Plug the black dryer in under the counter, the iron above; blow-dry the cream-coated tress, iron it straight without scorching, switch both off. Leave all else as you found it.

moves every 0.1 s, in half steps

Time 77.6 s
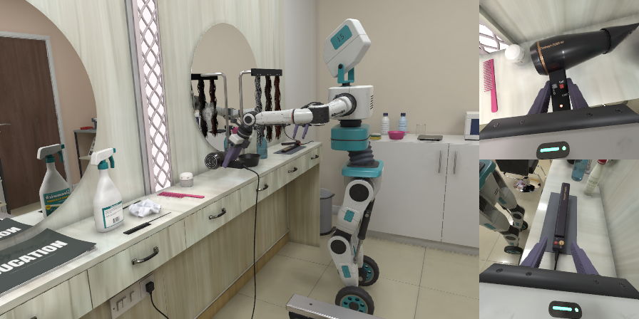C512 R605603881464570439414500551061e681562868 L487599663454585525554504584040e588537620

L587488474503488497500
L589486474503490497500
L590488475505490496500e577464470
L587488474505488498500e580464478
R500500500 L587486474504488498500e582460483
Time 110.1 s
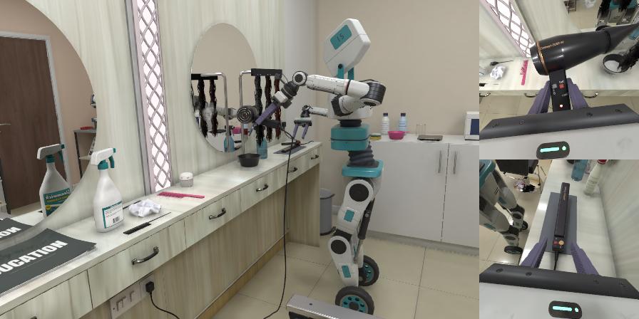C512 R605603881464570439414500551061e681562868 L524547652432569525538504593040e638519610

L501466502503500507500
L501468502503500507500e500508500
L498468501e493508499
L498468501504500505500
L498468501503500507500
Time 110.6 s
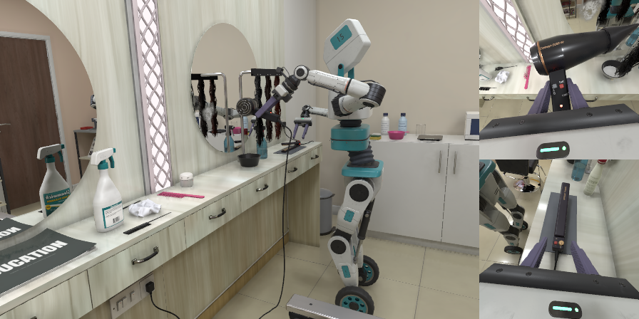C512 R605603881464570439414500551061e681562868 L524539653430566526537504593040e638520610

L500466500503500507500
L501466502503500507500
L499468503503500507500
L498468501
L500468500502500505500
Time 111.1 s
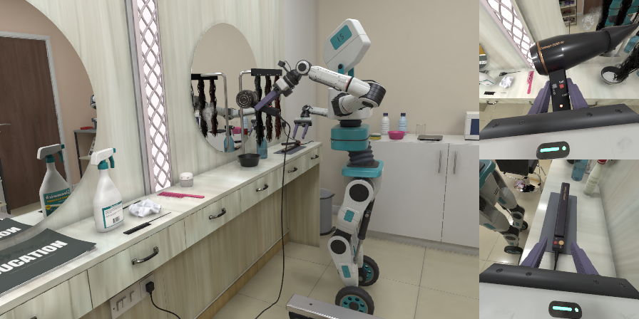C512 R605603881464570439414500551061e681562868 L523531653426562527537505593040e637520610

L500468500503500507500
L500468500503500507500
L498468501502500505500
L499470503502500505500
L499470503502500505500
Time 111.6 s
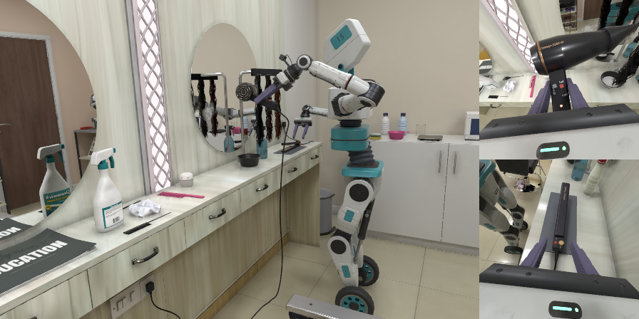C512 R605603881464570439414500551061e681562868 L523523653424559527537505593040e636519610

L501470502503500507500
L500470500
L500470500502498505500
L499472503502500505500
L499472503503500507500
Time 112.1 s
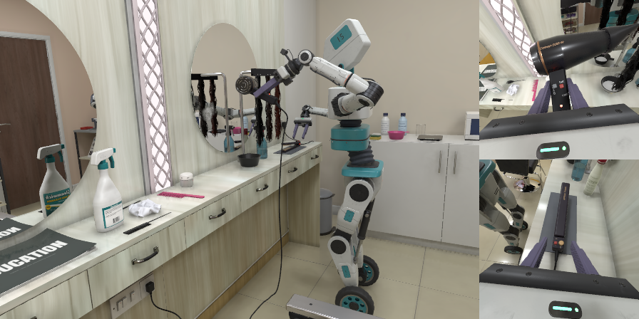C512 R605603881464570439414500551061e681562868 L523516653421555527537506593040e635519610

L500470500
L500470500502500505500
L498470501502500505500e488504499
L498472501503500507500
L500470500
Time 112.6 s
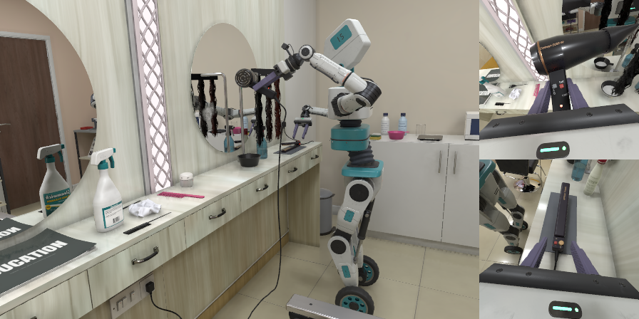C512 R605603881464570439414500551061e681562868 L522509653419551528536507593040e632519610

L500472500504500505500
L501472502502500505500
L501474502502500505500
L501482502
hold
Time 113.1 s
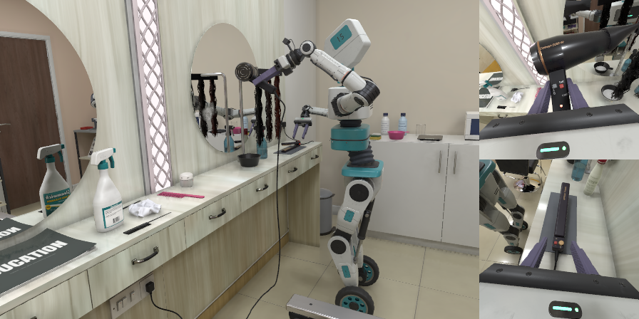C512 R605603881464570439414500551061e681562868 L522503653418549529536507593040e631518610

hold
hold
L502506499
L502516499502500499500
L504522500501500497500
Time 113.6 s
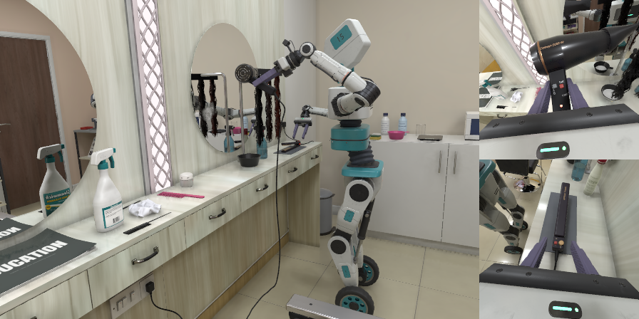C512 R605603881464570439414500551061e681562868 L522506653418549529536506593040e632519610

L504520500500500496500
L503520501
L503522501499500498500
L504522498498500496500
L504520498500500496500
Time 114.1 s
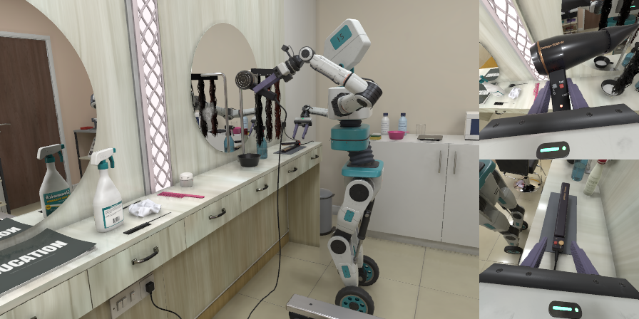C512 R605603881464570439414500551061e681562868 L522512653420553528537507593040e633519610

L503522501
L503522501501500497500
L504522500
L504522500501500497500
L503522501500500496500
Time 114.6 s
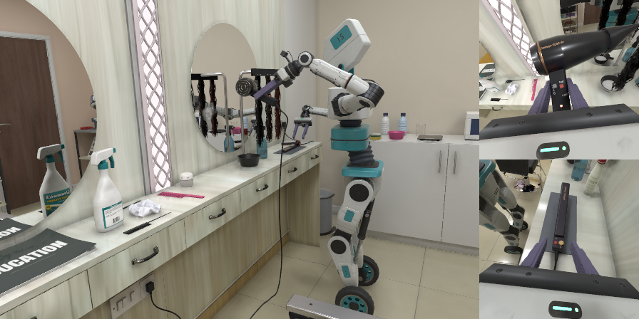C512 R605603881464570439414500551061e681562868 L523520653422556528537506593040e636520610

L503522501500500496500
L503524501501500497500
L504522498499500498500
L504522498498500496500
L503522501501500497500
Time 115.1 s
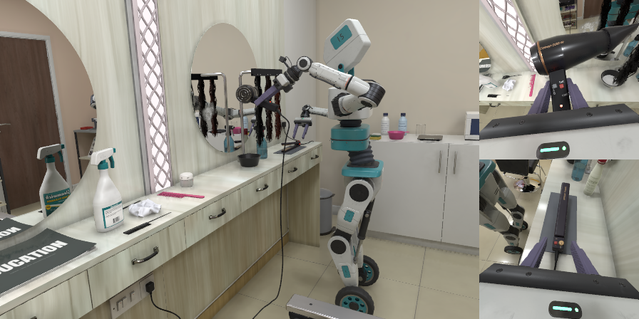C512 R605603881464570439414500551061e681562868 L523527653425560527537505593040e637520610

L503524501501500497500
L504524500501500497500
L504524500500500496500
L503524501500500496500
L502526499500500496500
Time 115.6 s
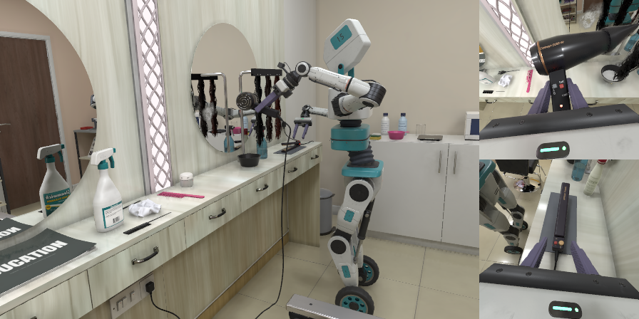C512 R605603881464570439414500551061e681562868 L524534653428564526537504593040e638520610

L502524499501500497500
L504524500501500497500
L504524500500500496500
L503526501
L503526501499500498500e498504501
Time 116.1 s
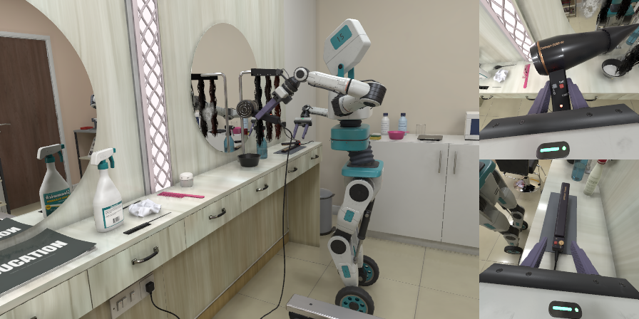C512 R605603881464570439414500551061e681562868 L524543652431567526538503593040e638519610

L503524501498500496500e497504499
L503524501500500496500e496502500
L503526501501500497500
L503526501501500497500
L504526498500500496500
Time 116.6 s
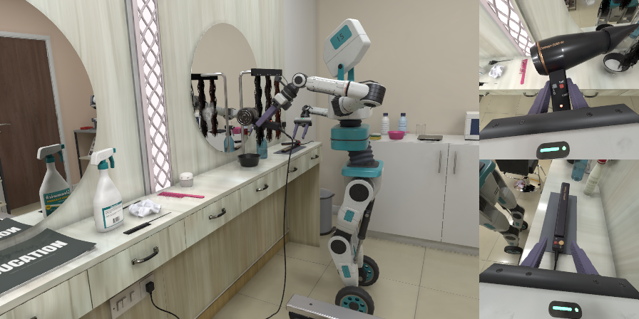C512 R605603881464570439414500551061e681562868 L524551652433571524537503593040e638520610

L503526501500500496500
L503524501501500497500
L504524500501500497500
L504524498500500496500
L503526501500500496500
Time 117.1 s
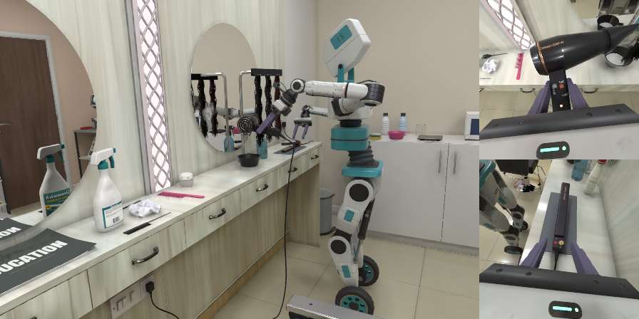C512 R605603881464570439414500551061e681562868 L525558652437574524538502593040e637519610

L501524502499500498500
L503524501499500498500
L504524500500500496500
L502524499
L502524499501500497500
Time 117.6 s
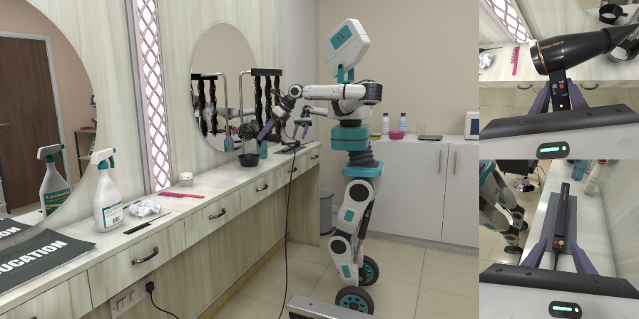C512 R605603881464570439414500551061e681562868 L525567652440577523538502593040e636518610

L503522501500500496500
L503522501500500496500
L503524501501500497500
L503524501501500497500
L503522501501500497500
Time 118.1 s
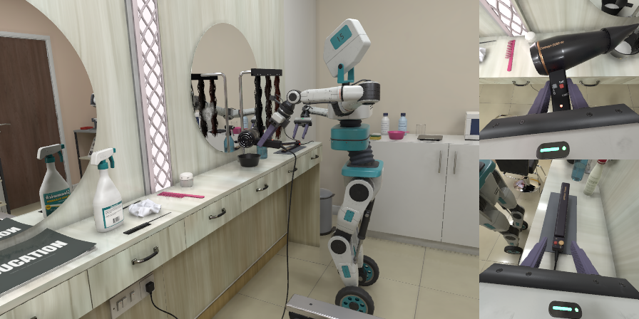C512 R605603881464570439414500551061e681562868 L526574652444580522538501593040e633518610

L502522499501500497500e491508500
L502520499499500498500
L502520499499500498500
L503522501500500496500
L501520502
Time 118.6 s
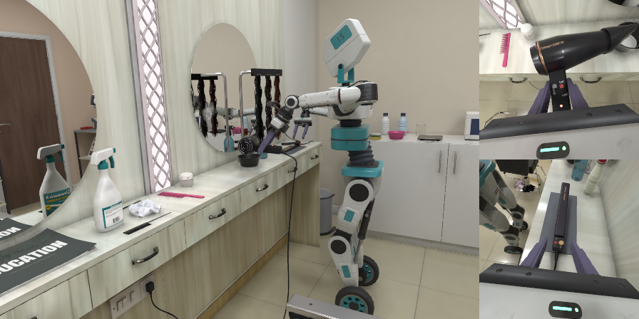C512 R605603881464570439414500551061e681562868 L526581652447582521538501593040e631518610

L503520501501500497500
L503520501501500497500
L503520501501500497500
L503522501501500497500
L501520502499500498500
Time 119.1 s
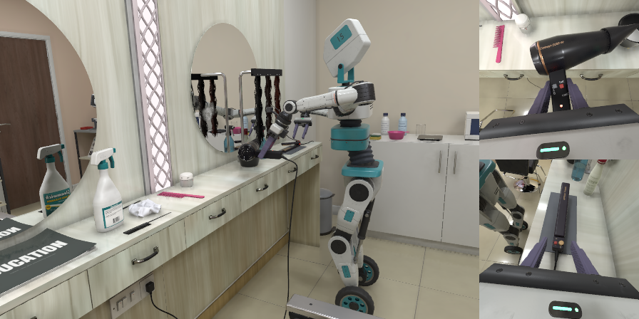C512 R605603881464570439414500551061e681562868 L526588652451584520538500593040e628518610

L501518502499500498500
L503520501500500496500
L502520499
L502518499501500497500
L502508499
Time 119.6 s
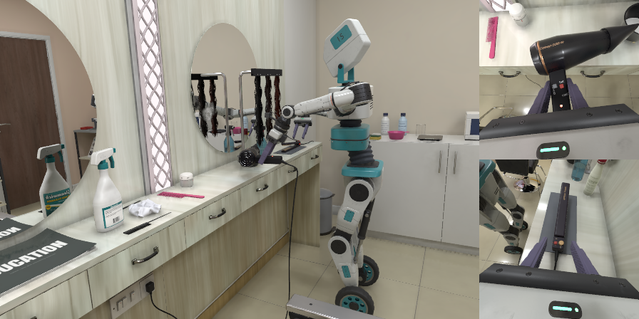C512 R605603881464570439414500551061e681562868 L526594652454587519538499593040e625519610

L501500502
L501496502
hold
L495496502
L464500512501506502500
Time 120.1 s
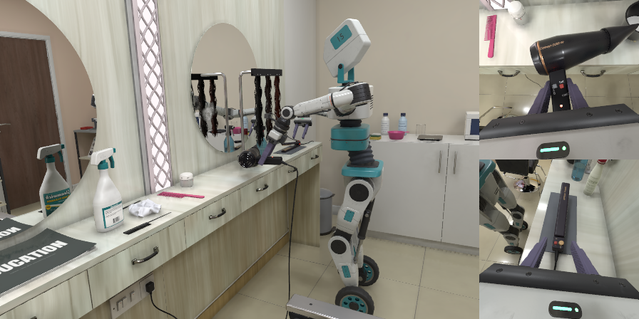C512 R605603881464570439414500551061e681562868 L526595652454587519538499593040e624519610

L431504522499510503500
L416506527500510504500
L416504527501510506500
L417502526501512506500
L416502527500512504500
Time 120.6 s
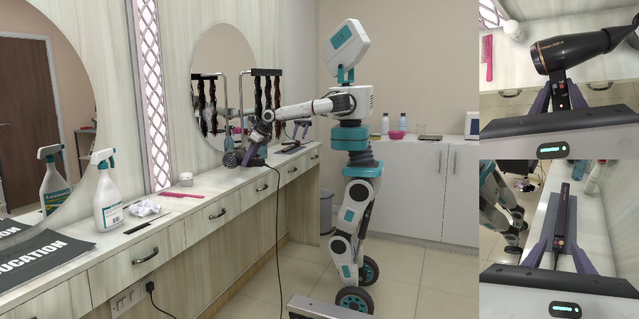C512 R605603881464570439414500551061e681562868 L505597658455587523547501588040e603528613

L414504527500512504500
L416504527500510504500
L416502527501510506500
L416502527501510506500
L415506525500510504500
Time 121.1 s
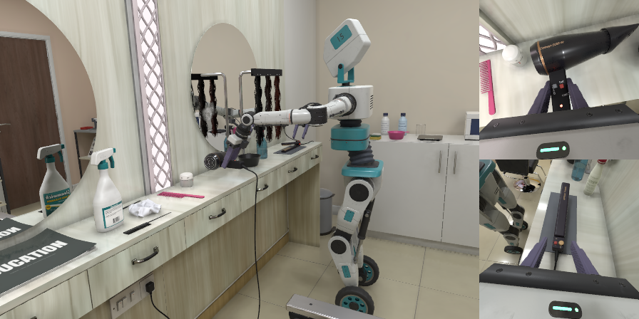C512 R605603881464570439414500551061e681562868 L481600665457586526557503582040e582540624

L421510524500510504500e431522561
L441522520500508504500
L464532512
L482538508
L489536505502500504500
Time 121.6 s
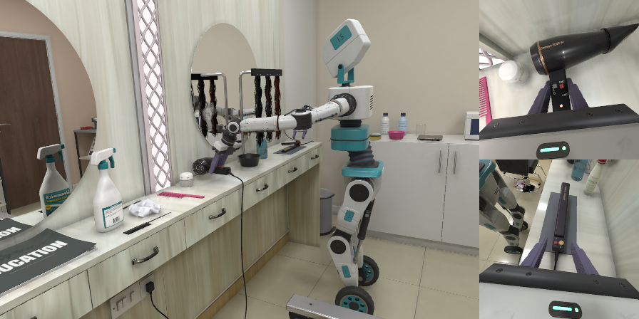C512 R605603881464570439414500551061e681562868 L467609670457586528561505579040e570546636

L495528502
L498522501500500500522
L502510499
hold
hold
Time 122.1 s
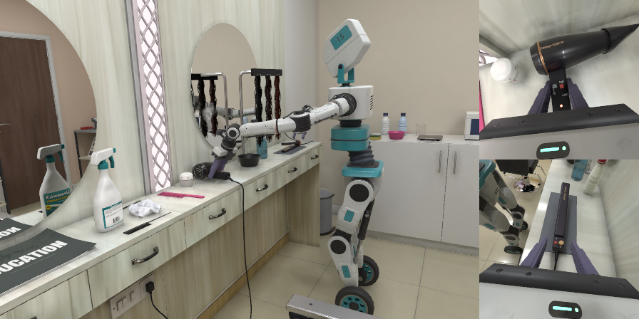C512 R605603881464570439414500551061e681562868 L467614670457586528561505579040e569548638

hold
hold
L502498499
L505480496
L510460493
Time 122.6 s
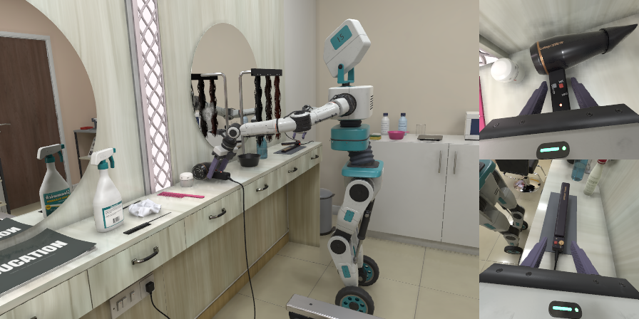C512 R605603881464570439414500551061e681562868 L467612670457586528561505579062e570547637

L512452492
L512456492
L506472495
hold
hold
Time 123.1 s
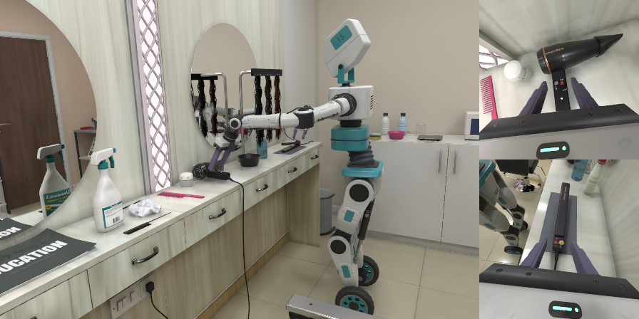C512 R605603881464570439414500551061e681562868 L469603669457586528561505579062e572544634

hold
hold
hold
hold
L500502500
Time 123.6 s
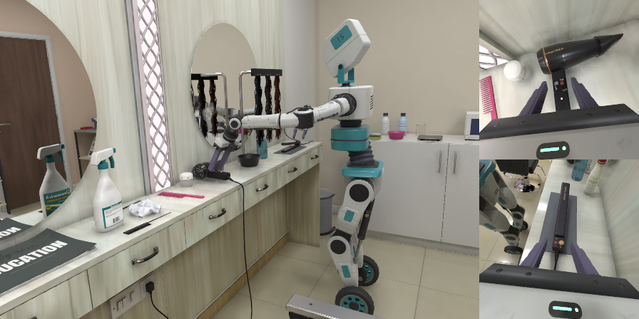C512 R605603881464570439414500551061e681562868 L469603669457586528561505579062e572544634

hold
hold
hold
hold
hold
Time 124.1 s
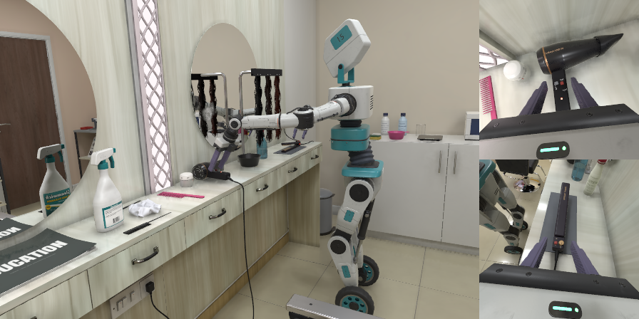C512 R605603881464570439414500551061e681562868 L469603669457586528561505579062e572544634

hold
hold
hold
hold
hold
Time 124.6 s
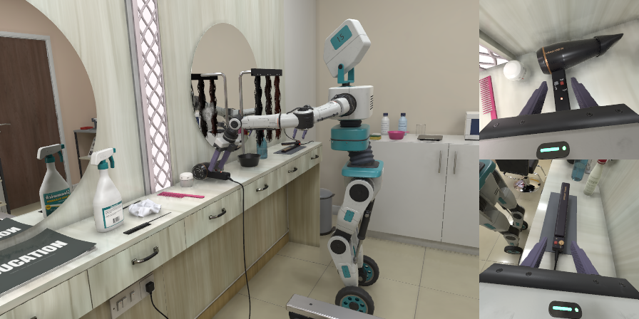C512 R605603881464570439414500551061e681562868 L469603669457586528561505579062e572544634

hold
L499492518508490512500
L501486537513482520500
L506492539515482519500
L505502531514486516500
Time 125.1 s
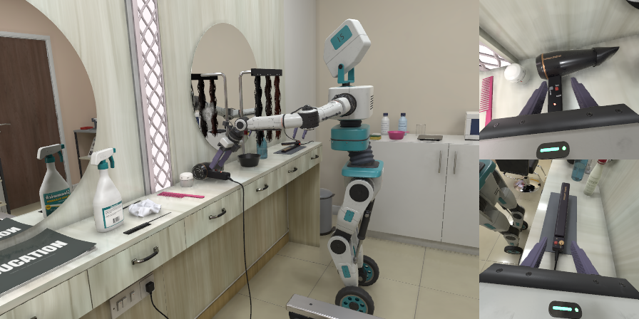C512 R605603881464570439414500551061e681562868 L470602674445578529552505585062e577543628

L501514517
L500520504502498504500
L500518500
L503514501
L510512498
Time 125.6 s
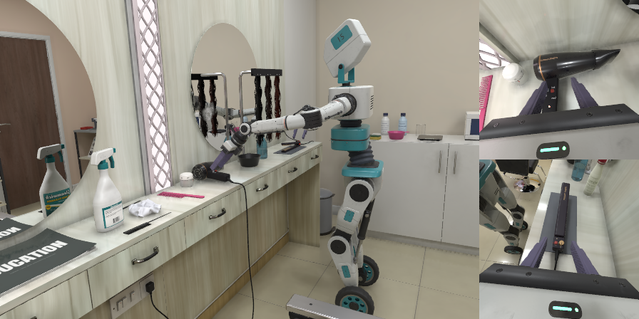C512 R605603881464570439414500551061e681562868 L470604676439574529548506587062e579544627

L517512495
L521510488
L521510488
L514510492
L505508498
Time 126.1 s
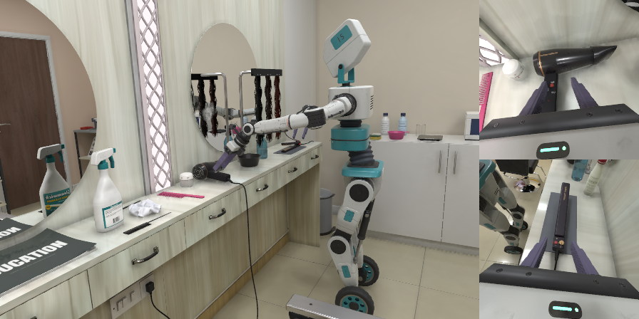C512 R605603881464570439414500551061e681562868 L474604674439574529549506587062e582542624

L502492499500500496500
L500476496499502494503
L496474482493508490500
L493480470488512483508
L493486466487516480500
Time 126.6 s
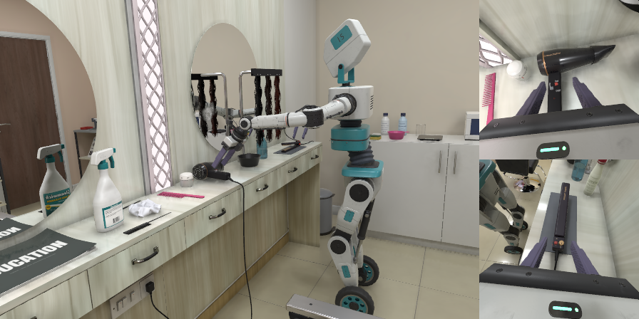C512 R605603881464570439414500551061e681562868 L473599671447580529554506584070e580542626

L496490467487516482500
L499494478493510490500
hold
hold
hold
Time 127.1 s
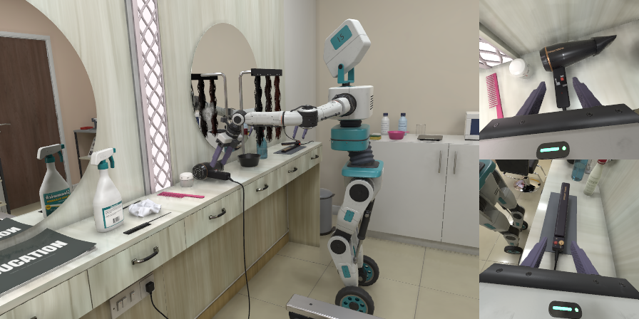C512 R605603881464570439414500551061e681562868 L473598666456585528561505579070e576542630

hold
hold
hold
hold
hold
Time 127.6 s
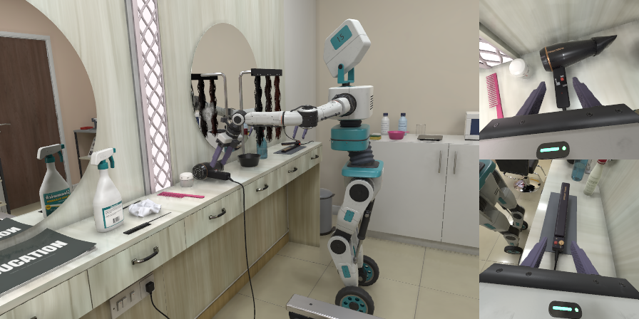C512 R605603881464570439414500551061e681562868 L473598666456585528561505579070e576542630

hold
hold
hold
hold
hold
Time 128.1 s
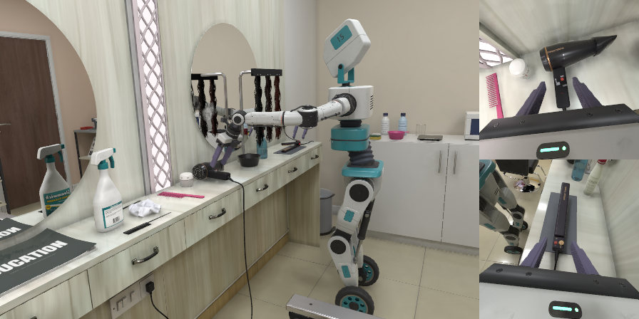C512 R605603881464570439414500551061e681562868 L473598666456585528561505579070e576542630

hold
hold
hold
hold
hold
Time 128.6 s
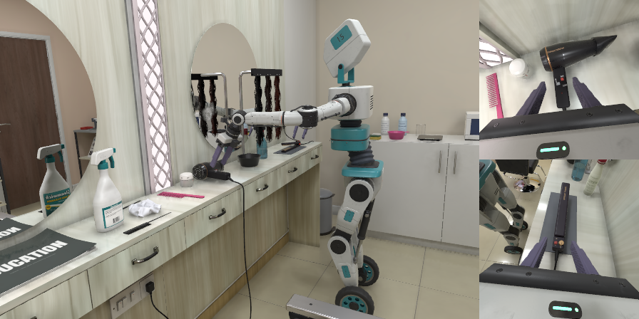C512 R605603881464570439414500551061e681562868 L473598666456585528561505579070e576542630

hold
hold
hold
R499504498
R498522495
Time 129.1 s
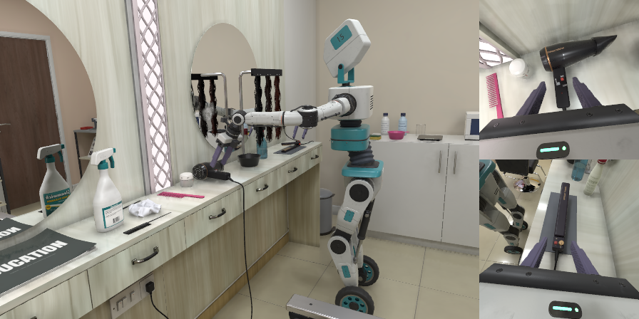C512 R605603881464570439414500551061e681562868 L473598666456585528561505579070e576542630

R492540488502500499500
R492542486
R492534486
R492528488
R493524490
